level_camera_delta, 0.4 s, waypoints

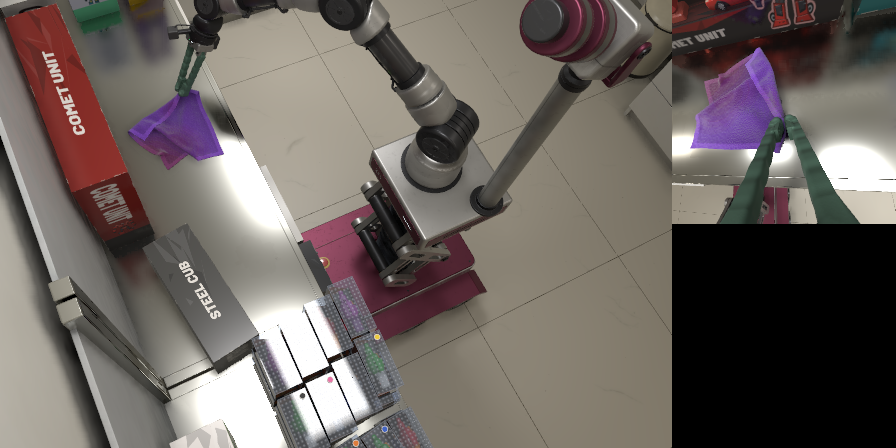R -265 1406 973, -36 86 -35, -56 10 82, 3. Camera 1837, 9 91 39, 100 -10 0

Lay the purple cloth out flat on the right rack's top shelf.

R463505536502516503503
